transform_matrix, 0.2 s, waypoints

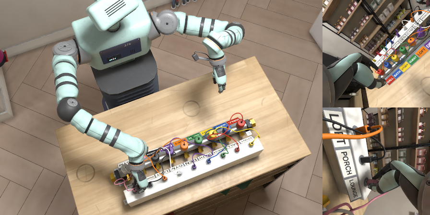R 680 -148 133, 14 -52 -84, 97 24 2, 5, tips 13 26 104, 13 49 106, 5 38 53. L 443 309 278, 0 0 -100, -100 0 0, 19, tips 13 -17 104, 13 -62 105, 5 -36 62. Base. Camera 974 -88 1572, -38 11 -92, 37 93 -4
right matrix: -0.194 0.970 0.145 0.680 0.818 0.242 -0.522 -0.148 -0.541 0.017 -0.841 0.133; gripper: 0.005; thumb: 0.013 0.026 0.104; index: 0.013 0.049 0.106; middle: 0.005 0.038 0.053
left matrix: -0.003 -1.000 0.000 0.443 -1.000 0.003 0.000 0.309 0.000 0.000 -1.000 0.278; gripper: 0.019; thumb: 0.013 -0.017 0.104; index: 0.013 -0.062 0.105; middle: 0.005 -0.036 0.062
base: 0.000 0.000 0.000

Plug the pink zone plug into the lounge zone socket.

right matrix: -0.200 0.970 0.137 0.680 0.866 0.240 -0.439 -0.150 -0.459 0.031 -0.888 0.127; gripper: 0.000; thumb: 0.015 0.040 0.100; index: 0.016 0.035 0.100; middle: 0.005 0.037 0.053
left matrix: -0.003 -1.000 -0.001 0.443 -1.000 0.003 0.001 0.309 -0.001 0.001 -1.000 0.278; index: 0.012 -0.062 0.105; middle: 0.006 -0.037 0.063
